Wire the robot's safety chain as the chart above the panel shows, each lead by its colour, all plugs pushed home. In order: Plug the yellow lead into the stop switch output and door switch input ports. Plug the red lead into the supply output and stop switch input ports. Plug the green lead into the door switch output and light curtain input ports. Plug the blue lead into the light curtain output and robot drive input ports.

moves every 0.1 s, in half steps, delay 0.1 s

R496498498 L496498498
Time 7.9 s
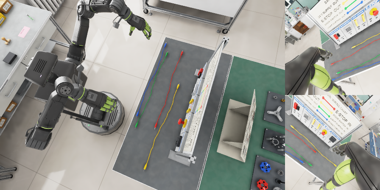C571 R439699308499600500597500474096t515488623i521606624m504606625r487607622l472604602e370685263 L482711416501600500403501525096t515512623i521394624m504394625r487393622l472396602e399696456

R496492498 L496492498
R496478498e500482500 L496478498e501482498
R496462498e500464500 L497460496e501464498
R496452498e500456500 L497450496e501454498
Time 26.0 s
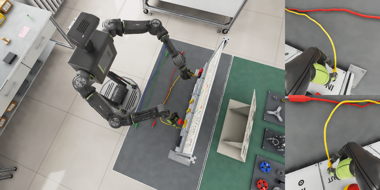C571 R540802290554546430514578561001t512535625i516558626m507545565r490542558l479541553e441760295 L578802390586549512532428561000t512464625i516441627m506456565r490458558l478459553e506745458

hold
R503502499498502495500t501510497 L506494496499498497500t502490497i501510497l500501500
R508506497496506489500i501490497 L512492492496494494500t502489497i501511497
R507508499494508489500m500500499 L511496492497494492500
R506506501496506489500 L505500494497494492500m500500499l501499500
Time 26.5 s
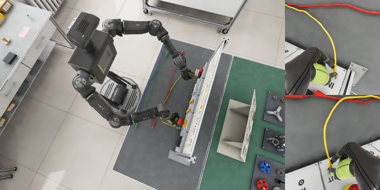C571 R542803289554541426521578559001t512536625i516558626m507545565r490542558l479541553e440762296 L580801389587547514528428563000t513464625i515441627m506456565r490458558l478459553e506746457

R504502502 L504500497
R503498499499500497500 L503498499
R504496497 L503496499
R505496498 L503496499
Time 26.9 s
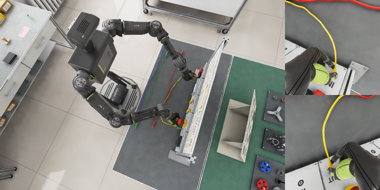C571 R543804289554539425524578558001t512536625i516558626m507545565r490542558l479541553e441762297 L581801388588545516526428565000t513464625i515441627m507456564r490458558l479459553e506746455

L503496499
Lt501489496r500500499l500500499
Ri502490497r499501499 Lt501487496i502513496m500499499
Lt502485495i503515495r500499498
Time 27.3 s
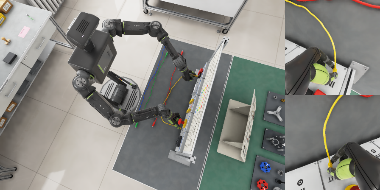C571 R544804289554539425524578558001t512536625i516558626m507545565r490542558l479541553e441762297 L581801388588545515526428565000t513463624i515441627m507456564r490458557l478459552e506746455

Rt501513496i502487496 L502498501t502482493i503519493r500499499
R501498498t502519493i503481492 Lt503474489i504527489
R503498499t503524491i504476490m500500499l500500499 L504498500t504471487i505530487
R505498498499500497500t504527489i505474488r500500499 L505498498i505530486
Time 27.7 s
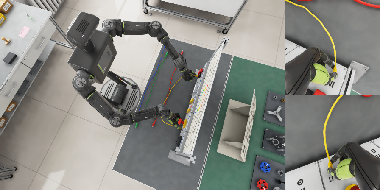C571 R544804289554539425524578558000t511536625i516557626m507545564r490543557l478541552e442762297 L582801388588545516525428565000t512462624i517442627m507455564r490457557l478459552e506746454

R506498496t505529487i505472486m500500499 L505498498499502497500m500500499r500500499l500500499
R506500496499498497500m500500499 L507498499
R506500496499498497500l500501499 L507500499499502497500
R504500495499500497500i505472487
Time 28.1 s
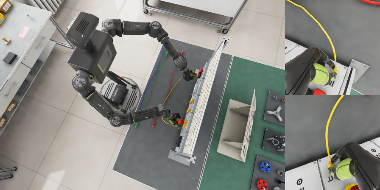C571 R545804288555537426525578557000t511537624i517557626m507545563r490543556l478541551e442762298 L583801388589544515525428565000t511463624i517443627m507455563r490457556l478459551e506747454

R503498499
hold
hold
R505498498499498497500t507533485i506467483 L505498498t508466483i505533483
